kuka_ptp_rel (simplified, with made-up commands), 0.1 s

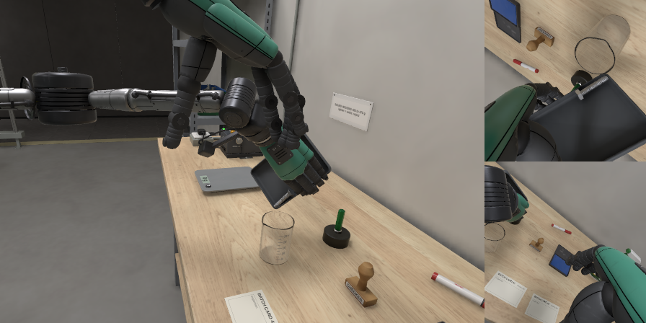R joints 105 19 -71 90 -114 99 -115, 511 8 349, 0 0 -100, 100 0 0, 96, tips 15 -12 123, 21 106 124, 4 106 125, -13 107 122, -28 104 102. L joints 88 30 -80 67 46 -63 -60, 726 233 208, 65 67 -35, -35 68 64, 96, tips 0 11 121, 23 -111 120, 4 -110 122, -13 -109 119, -29 -107 101. Torso joints 324. Camera 426 -265 432, 32 87 -37, 94 -32 6

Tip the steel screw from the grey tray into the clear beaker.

R: PTP_REL {A1 0.02, A2 -0.10, A3 -0.03, A4 -0.04, A5 -0.02, A6 0.02, A7 0.04}
L: PTP_REL {A1 -0.39, A2 0.80, A3 -1.20, A4 3.09, A5 -4.16, A6 -0.50, A7 3.04}
L: GRIP(91.4)
